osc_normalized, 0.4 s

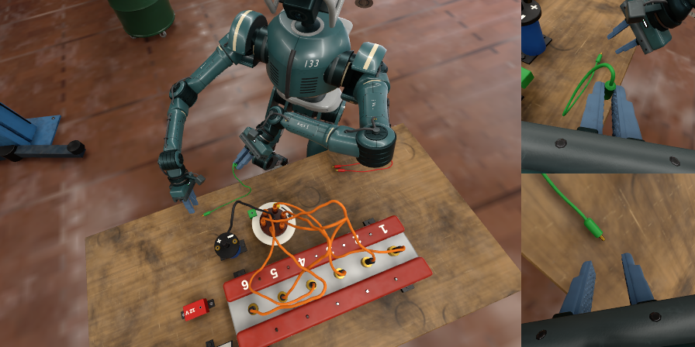R 635 -151 855, 36 34 -87, 80 37 47, 32. L 452 -40 977, 74 -37 -56, -44 -90 0, 10. Base. Camera 731 259 1711, -35 -26 -90, -48 87 -7

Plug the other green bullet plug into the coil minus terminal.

[-0.008, 0.050, -0.056, 0.015, 0.003, -0.013, 0.42, 0.000, 0.000, 0.000, 0.000, 0.000, 0.000, 0.99, 0.000, 0.000, 0.000]
